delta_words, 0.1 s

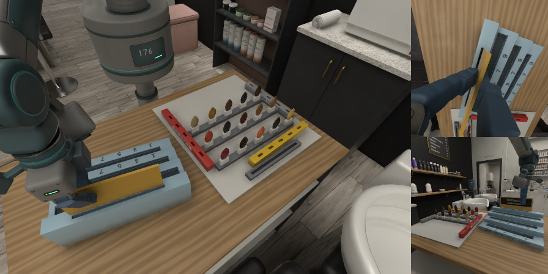R -229 397 186, 0 100 0, -37 0 93, 5. Base. Camera 551, 1 76 65, 100 -2 0

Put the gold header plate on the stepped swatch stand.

R up 2 near 2 tipaway 0 close 5 B500500500
